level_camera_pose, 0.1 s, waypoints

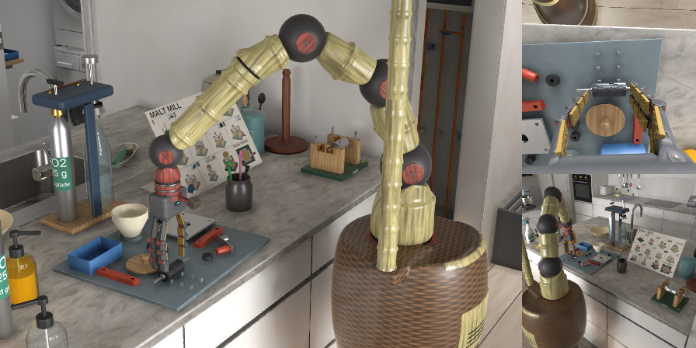R -224 920 1789, 0 100 0, -50 0 -86, 80. Base. Camera 990, 0 36 93, 100 0 0
R444730697500600500450500414080 B500500500

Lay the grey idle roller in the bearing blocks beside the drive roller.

R444733697500600499450500414080
